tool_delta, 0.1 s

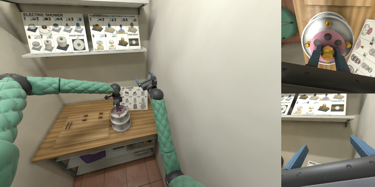R 20 318 664, -41 -24 88, 90 -26 34, 110. L -207 628 634, 0 100 0, -1 0 100, 34. Base. Camera 1713, 0 59 81, 100 0 0

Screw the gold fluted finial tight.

R500500500500500500500 L500499501500500501466 B500500500
